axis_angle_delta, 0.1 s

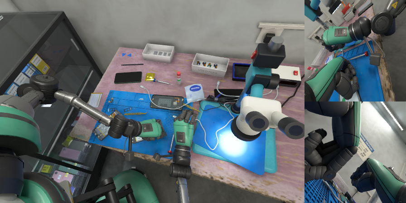R 544 176 77, 72 58 -38, 7 49 87, 0, tips 13 40 123, 21 48 125, 4 50 125, -12 51 122, -28 53 109. L 391 174 3, 3 4 -100, -96 27 -2, 0, tips 17 -37 106, 19 -56 108, 6 -43 74, -10 -40 66, -22 -39 59. Camera 362 -77 694, 13 52 -84, 88 -45 -15

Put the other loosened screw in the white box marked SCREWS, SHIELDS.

right position: 0.0 0.0 0.0; gripper: 0.0; thumb: 0.2 0.3 0.0; index: 0.0 0.3 0.0; middle: 0.0 0.0 0.0; ring: 0.0 0.0 0.0; little: 0.0 0.1 0.0
left position: 0.5 -0.3 0.1; rotation: -0.08 -0.04 -1.00 5.5; thumb: 0.0 -0.1 0.0; index: 0.0 0.0 0.0; middle: 0.0 0.0 0.0; ring: 0.0 0.0 0.0; little: 0.0 0.0 -0.1
